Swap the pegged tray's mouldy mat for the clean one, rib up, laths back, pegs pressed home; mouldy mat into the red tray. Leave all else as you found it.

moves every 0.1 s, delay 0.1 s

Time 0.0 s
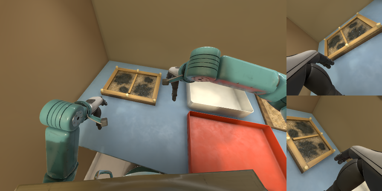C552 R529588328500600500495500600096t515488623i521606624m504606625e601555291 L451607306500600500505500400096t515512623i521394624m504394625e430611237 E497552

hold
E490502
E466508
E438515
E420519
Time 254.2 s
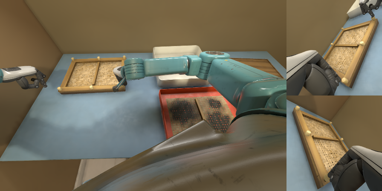C557 R468610339493599508441490580000t521544580i517548625m506543575e560566324 L381597326504600508459509409000t521456580i517454624m506456575e374548231 E474557

Ri498510502
R504513502i498510502
R504514502
R504514502499501498500
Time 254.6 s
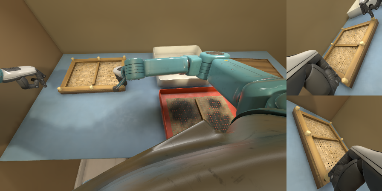C557 R468610340493599508441489580000t521544580i517548625m506543575e560566324 L381597326504600508459509409000t521456580i517454624m506456575e374548231 E474557

R505515502
R505516503
R505517503i498511502
hold
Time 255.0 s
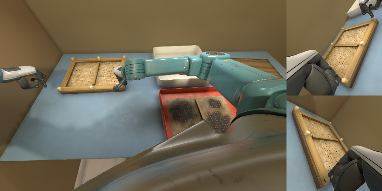C557 R468610340492599508442489580000t521544580i517548625m506543575e560566324 L381597326504600508459509409000t521456580i517454624m506456575e374548231 E474557

R506518502
R506519503
hold
hold
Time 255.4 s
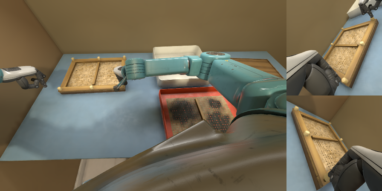C557 R468610341492599508442488580000t521544580i517548625m506543575e560567324 L381597326504600508459509409000t521456580i517454624m506456575e374548231 E474557

R507519502
hold
R507519503
hold
Ri497512503
hold
Ri498511503
Ri498510502
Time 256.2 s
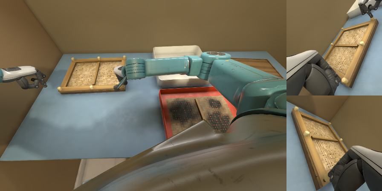C557 R468610341491599508441488580000t521544580i517549625m506543575e561566324 L381597326504600508459509409000t521456580i517454624m506456575e374548232 E474557

Ri498509502
Ri497512503
Ri498509503
hold
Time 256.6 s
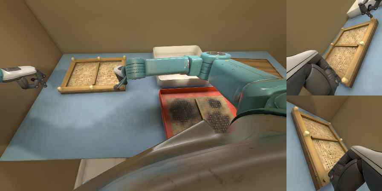C557 R468610341491599508442488580000t521544580i517549625m506543575e561566324 L381597326504600508459509409000t521456580i517454624m506456575e374548232 E474557

Ri498511503
R507520502i498510502
hold
R507520502i498508502
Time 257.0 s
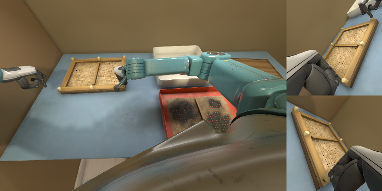C557 R468610341491599508442488580000t521544580i517549625m506543575e561567324 L381597326504600508459509409000t521456580i517454624m506456575e374548232 E474557

R507520502i498509502
hold
R508520501i498509502
hold
R507520501
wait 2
R507520500
hold
Ri498508502
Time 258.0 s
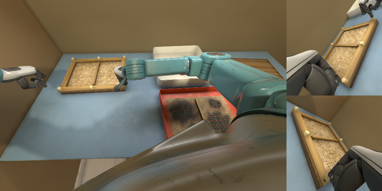C557 R469610340491599509442488580000t521544580i517549625m506543575e561567324 L381597326504600508459509409000t521456580i517454624m506456575e374548231 E474557

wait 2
Ri498508502
R507520500
Ri498507502
Ri498505501
R507521501i499504501
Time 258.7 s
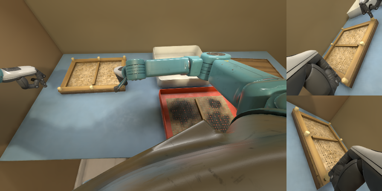C557 R469610340491599509442488580000t521544580i517551625m506543575e561567324 L381597326504600508459509409000t521456580i517454624m506456575e374548231 E474557

Ri498505501
R508521500i499503501
R508521499
Ri499502500
R508521499i499503501
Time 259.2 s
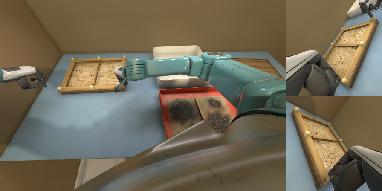C557 R469610340491599509442487580000t521544580i517552626m506543575e561567324 L381597326504600508459509409000t521456580i517454624m506456575e374548231 E474557

Ri499500500
R508522499
Ri500498499
R508521499i500499500
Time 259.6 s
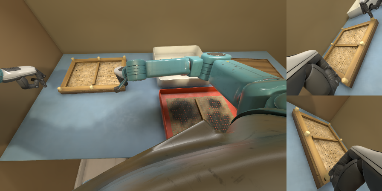C557 R469610340491599509442487580000t521544580i516553626m506543575e561567324 L381597326504600508459509409000t521456580i517454624m506456575e374548231 E474557

hold
R508522498i501494498
Ri500495498
Ri500494498
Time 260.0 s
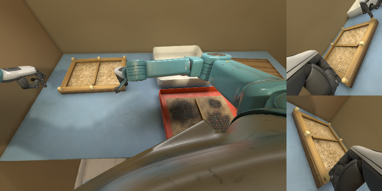C557 R469610339491599510442487580000t521544580i516554626m506543575e561567324 L381597326504600508459509409000t521456580i517454624m506456575e374548231 E474557

Ri501494498
R505515498
Ri500497499
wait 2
R504511499
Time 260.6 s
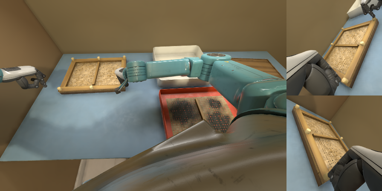C557 R470612339492599509442488581000t521544580i517548625m506543575e561567323 L381597326504600508459509409000t521456580i517454624m506456575e374547231 E474557

R502508499
R501504500
R500498500i500496499
R500488500
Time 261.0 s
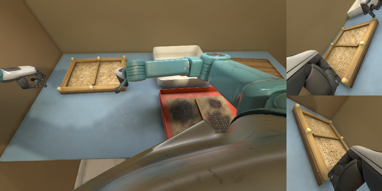C557 R470611339494600507442491581000t521544580i517547624m506543575e561567323 L381597326504600508459508409000t521456580i517454624m506456575e374547231 E474557

R503476499i500499500e501486506
R514468494i500501500
R525465490i500502501
R530467487i499503501
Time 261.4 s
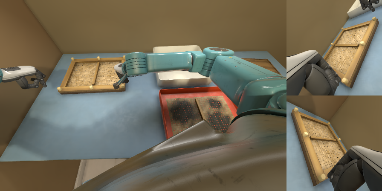C557 R475599336495600507442491581000t521544580i518546624m506543575e565561325 L381597326504600508459508409000t521456580i517454624m506456575e374547231 E474557

R529472488
R521480491i500501500
R513488495
R506495498
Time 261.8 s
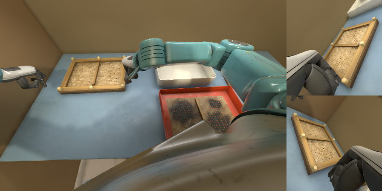C557 R485590332495600507442491581000t521544580i517548624m506543575e573556325 L381597326504600508459508409000t521456580i517454624m506456575e374547231 E474557

R502498499i500499500
Ri500498500
Ri500499500
Ri500501500
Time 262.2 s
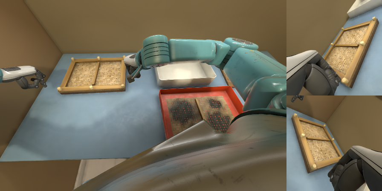C557 R485589332495600507442491581000t521544580i517547624m506543575e573556325 L381597326504600508459508409000t521456580i517454624m506456575e374547231 E474557

Rt500500508i499510503m500500504
Rt498492529i499526505m500502520
Rt496468542i500542503m498522541
Rt495449533i503545498m498555543
Rt497455515i505531497m499553528
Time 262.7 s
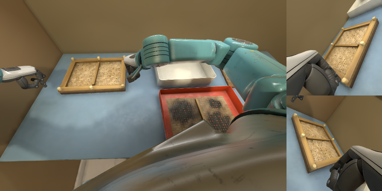C557 R485589332495600507442491581024t518527618i517578629m504554608e573556325 L381597326504600508459508409000t521456580i517454624m506456575e374547231 E474557

Rt498473500i504521495m501539508
Rt499489497i502510497m500518500
Rm500508499
hold
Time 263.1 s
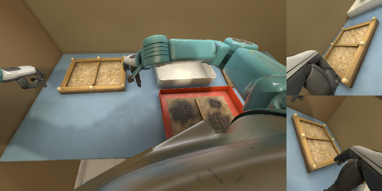C557 R485589332495600507442491581096t515489623i521605624m504605625e573556325 L381597326504600508459508409000t521456580i517454624m506456575e374547231 E474557

Rt500499500 Li500498501
Lt500500508i499490503m500500504
Lt498508528i498474505m499498520
Lt496531542i501456502m498478541
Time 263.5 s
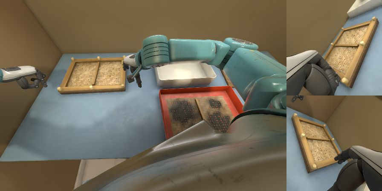C557 R485589332495600507442491581096t515488623i521606624m504606625e573556325 L381597326504600508459508409000t521456585i517447626m506457577e374547231 E474557

Lt495549534i503458499m498445544
Lt496547515i505466495m499447528
Lt498527500m500461508
Lt499512497m500482499
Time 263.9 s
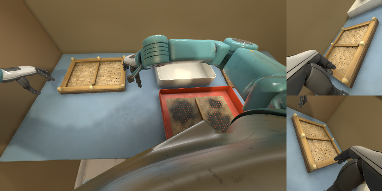C557 R485589332495600507442491581096t515488623i521606624m504606625e573556325 L381597326504600508459508409087t516505625i520400626m504405626e374547231 E474557

Lm500492499
hold
hold
hold
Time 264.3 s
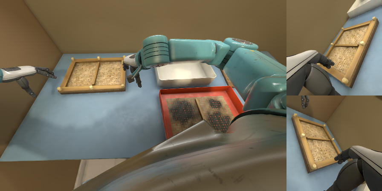C557 R485589332495600507442491581096t515488623i521606624m504606625e573556325 L381597326504600508459508409096t515512623i521396625m504394625e374547231 E474557

hold
hold
hold
hold
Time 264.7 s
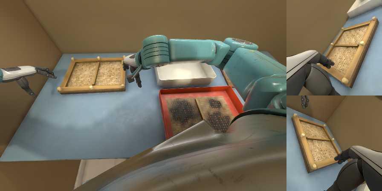C557 R485589332495600507442491581096t515488623i521606624m504606625e573556325 L381597326504600508459508409096t515512623i521396625m504394625e374547231 E474557

hold
hold
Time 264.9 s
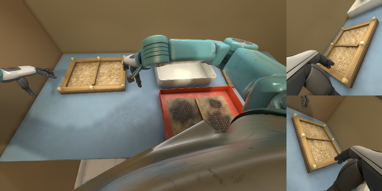C557 R485589332495600507442491581096t515488623i521606624m504606625e573556325 L381597326504600508459508409096t515512623i521396625m504394625e374547231 E474557

hold
hold
hold
hold
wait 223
done
